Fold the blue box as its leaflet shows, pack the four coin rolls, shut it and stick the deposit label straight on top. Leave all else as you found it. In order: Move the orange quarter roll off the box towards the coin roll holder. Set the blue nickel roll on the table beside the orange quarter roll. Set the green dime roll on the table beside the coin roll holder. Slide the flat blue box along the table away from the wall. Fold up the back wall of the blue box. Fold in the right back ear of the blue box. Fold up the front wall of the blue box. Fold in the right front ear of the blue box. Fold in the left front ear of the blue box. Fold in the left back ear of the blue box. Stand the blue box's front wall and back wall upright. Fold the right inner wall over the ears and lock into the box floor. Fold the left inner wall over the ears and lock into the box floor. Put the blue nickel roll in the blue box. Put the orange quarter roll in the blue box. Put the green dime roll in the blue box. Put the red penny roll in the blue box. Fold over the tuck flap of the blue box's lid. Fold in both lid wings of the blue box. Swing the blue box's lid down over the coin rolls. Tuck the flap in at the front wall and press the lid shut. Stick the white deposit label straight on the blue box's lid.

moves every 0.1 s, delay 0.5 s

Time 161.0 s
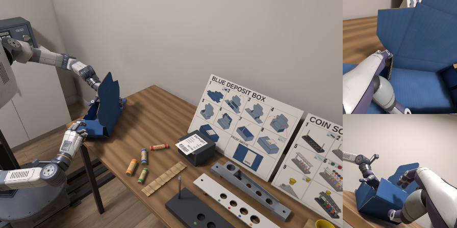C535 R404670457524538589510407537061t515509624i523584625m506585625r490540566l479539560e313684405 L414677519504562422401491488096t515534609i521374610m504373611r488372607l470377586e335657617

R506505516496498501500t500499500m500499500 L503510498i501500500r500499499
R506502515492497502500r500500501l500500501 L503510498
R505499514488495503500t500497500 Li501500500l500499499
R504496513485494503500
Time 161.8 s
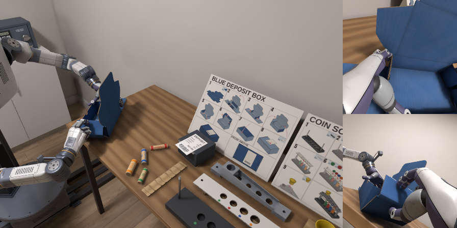C535 R406672464520546586511411545055t515513624i523582625m506583625r490540566l479539559e318682406 L414677519504562422401491488096t514536607i521372608m504370609r488370605l469376585e335658617

R504500515482496503500 Lt491492504
R504501516482497503500
R503502516482498502500 Lt491491505
R503502513486499502500
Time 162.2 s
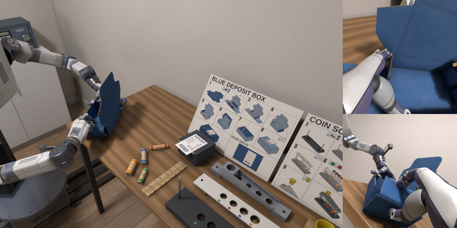C535 R406671469512565575509424565056t515512624i523582625m506583625r490540566l478539560e326675401 L414677519503562422401491488096t514536606i521371607m504370609r488370605l469376584e335658617

R502502507 Li501502501
R502502502499500500500 Lt492491506
Rt500501501
R501501500500500500500 Lt492490506
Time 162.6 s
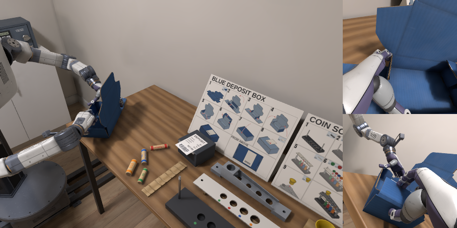C535 R407671475505584554508446584056t515511624i523582625m506583625r490540566l478539560e335667400 L414677519503562422401491488096t514537606i521370608m504370609r488370605l469376584e335657617

R501501500
Rt500502500 Li501502501
R502502500499500500500t501504500i500498500m500498500 Lt491490506
R503504501493500501500t501507499i500496500m500496500r500500498l501501498
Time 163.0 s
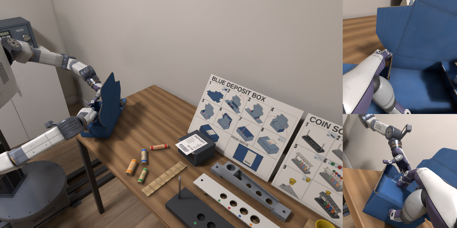C535 R407672477504587548508452587057t515510624i523582625m506583625r490540566l478539560e337666400 L414677519503562422401491488096t515536606i521371608m504370609r488370605l469376584e335657617

R503506502485500502500r500500497 Li501502501
R504506503481500502500t500507499i500496500m500496499l501500497 Lt491489507
R504506503481500502500t500506500i500496500m500495500r500500497l500500498
R503506503481500502500i500496500m500495500r500501498l500500498
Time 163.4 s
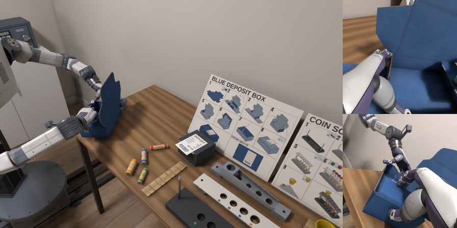C535 R407672477504588548508452587057t515510625i523582625m506583625r490540566l478539560e337666400 L414677519503562422401491488096t515536606i521371608m504370609r488370605l469376584e335657617

R503507502480500502500t499505500i500496500m500495500r500501498
R502507501481500502500t499505499i500496499m500495499
R502507501482500502500t499506499i500496500m500495499
R502507500483500502500
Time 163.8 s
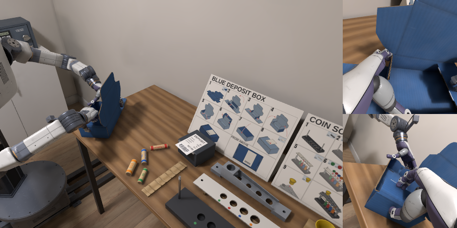C535 R408674477502597526509474596046t516517624i523577625m506579625r490540563l479539557e343660401 L414677519503562422401491488096t515536606i521371607m504370609r488370605l469376584e335657617

R502507500485500501500t500506499i500497500m500496500l500501499
R501507499488500501500t500507499i500496499m500496499r500501499 Lt490489507i501501501
R501506498491500501500t501508499i500495499m500496500r500501498l500501498 Lt490488507
R501505497494500501500t501508499i500495499m500496499
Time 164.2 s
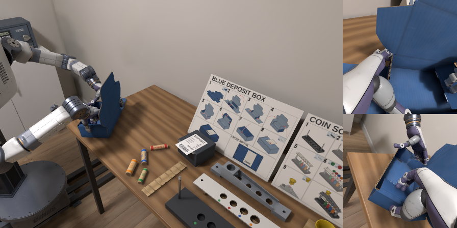C535 R408676477500600503509497600038t515520624i523573625m506574625r490541561l479540556e350653404 L414677519503562422401491488096t515536606i521371607m504370609r488370605l469376584e335657617

R501504497495500501500t501508499i499495500m500495500r499501498l500500498
R501504497t501509498i499494499m500495499r499501498l500501498
R501503497t500508498i499494499m500495499r500501498
R501503496t500509498i500494499m500495499r500501498
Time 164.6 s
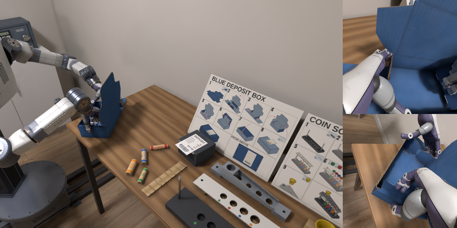C535 R408678476498598482509519598029t515525623i523569624m506570624r490542560l478541554e354650407 L414677519503562422401491488096t516536607i521371607m504370609r488370605l469376584e335657617

R501502496i500494499l500500499
R501501497499500500500i500494499m500496499
R501501497t500505499i499494498m500496499r500500499
Ri499494498m500496499
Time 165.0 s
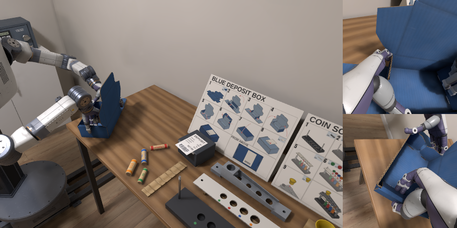C535 R408679475498597477509523597021t516530623i523565624m506566624r490543558l478541552e354649408 L414677519503562422401491488096t516536607i521371608m504370609r488370605l469376584e335657617

Ri499494499 Lt489487507
Rt500503500m499496500 Li500501501
Rt500504500i500494499
Rt500505499i500493498m500496499
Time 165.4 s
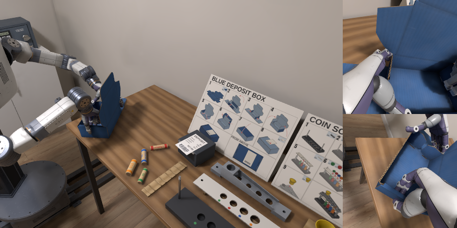C535 R408680473498597476509524597012t516535622i523562624m506562623r490543556l478542551e354649407 L414677519503562422401491488096t515536606i521371608m504370609r488370605l469376584e335657617

Rt501506499m500495499 Li500502502
Rt502514495i498489496m500491496 Lt489488507
R501500499t502519492i498487495m499489495r500500501
Rt502521492i497485495m499488495l501500501
